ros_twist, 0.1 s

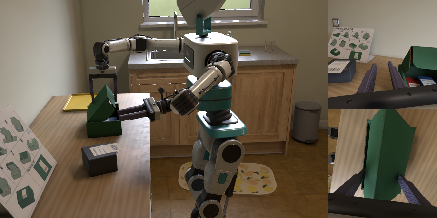R 566 -38 131, 2 0 -100, 100 0 2, 100. L 497 198 131, 99 10 -9, 12 -97 20, 35. Base. Camera 562 1748 727, -15 -93 -35, -98 17 -2

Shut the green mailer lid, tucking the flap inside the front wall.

right_twist: {linear: {x: -0.005, y: -0.001, z: -0.058}, angular: {x: 0.00, y: 0.00, z: 0.00}}
right_gripper: {position: 0.108}
left_twist: {linear: {x: -0.067, y: 0.154, z: 0.021}, angular: {x: -1.23, y: -0.29, z: 0.61}}
left_gripper: {position: 0.035}
cmd_vel: {linear: {x: 0.000, y: 0.000}, angular: {z: 0.00}}
